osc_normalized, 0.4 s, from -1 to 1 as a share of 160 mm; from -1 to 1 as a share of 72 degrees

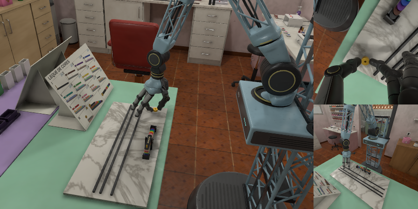R 552 -96 54, 1 0 -100, 85 53 1, 21, tips 0 -24 176, 30 106 170, 0 20 178, -30 106 170. Camera 421 944 778, 10 -82 -56, -99 -15 5

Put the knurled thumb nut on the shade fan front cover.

[-0.003, 0.360, 0.302, 0.000, -0.002, 0.050, 0.93, 0.000, 0.000, 0.000, 0.000, -0.045, 0.017, 0.000, 0.000, 0.000, 0.000, -0.038, 0.017]
